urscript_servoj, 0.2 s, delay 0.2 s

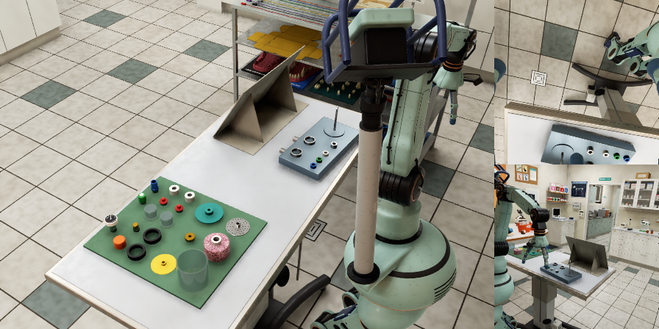R joints 79 5 106 8 68 -171, 94 -398 251, 0 0 -100, 0 100 0, 142, tips 0 -82 147, 71 41 147, -71 41 147. Torso joints 282. Base. Camera -558 1053 1225, 57 -51 -64, -67 -75 0
servoj([1.3702, 0.0842, 1.8500, 0.1389, 1.1845, -2.9923])
rq_move(0)
set_thumb([0.000, -0.082, 0.147])
set_index([0.071, 0.041, 0.147])
set_middle([-0.071, 0.041, 0.147])
set_torso([0.282])
set_base([0.000, 0.000, 0.0000])

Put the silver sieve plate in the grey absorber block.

servoj([1.3714, 0.0851, 1.8493, 0.1390, 1.1847, -2.9935])
set_base([0.001, 0.010, -0.0120])
